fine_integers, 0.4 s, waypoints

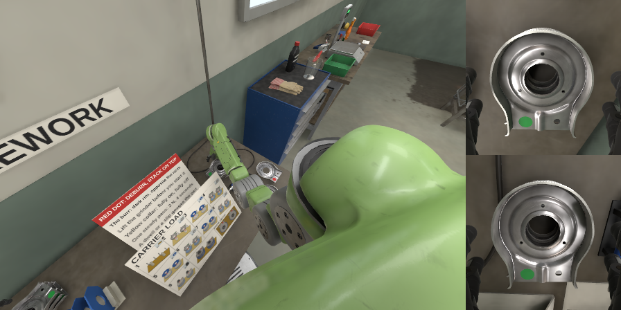R 559 -278 88, 0 0 -100, -93 -37 0, 126, tips 19 -74 147, 18 74 147, -18 74 147, -18 -74 147. L 424 628 85, -1 0 -100, 81 59 -1, 126, tips 18 75 147, 18 -74 147, -18 -74 147, -18 74 147. Base. Camera 95 -40 855, 49 -35 -80, -57 -82 0
55892,-27816,8835,26012,-17578,5,12610,1883,-7361,14678,1842,7432,14655,-1842,7434,14693,-1842,-7434,14673,42402,62779,8541,-14263,-27956,88,12610,1790,7466,14681,1842,-7440,14703,-1842,-7425,14694,-1842,7391,14675,0,0,0

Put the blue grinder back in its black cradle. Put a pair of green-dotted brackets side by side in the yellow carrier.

55941,-28094,7435,26025,-17588,-17,12209,1883,-6861,14678,1842,6932,14655,-1842,6934,14693,-1842,-6934,14673,42287,62615,7541,-14288,-27952,27,12223,1890,6866,14681,1842,-6940,14703,-1842,-6925,14694,-1842,6891,14676,-44,-46,5
